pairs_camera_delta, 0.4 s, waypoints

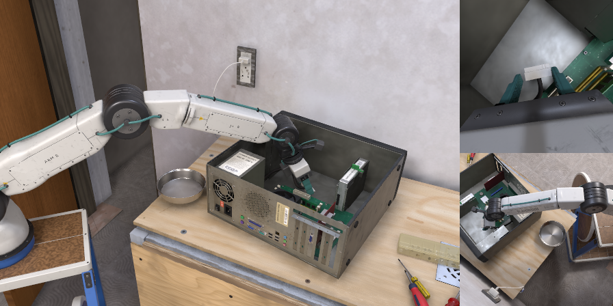R 234 99 1370, 39 71 59, 27 52 -81, 59. Camera 1725, 0 -84 -54

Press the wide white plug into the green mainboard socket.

position x=-5 y=-2 z=+5 rotation rx=-0.1 ry=-0.9 rz=+0.2 grip=-1
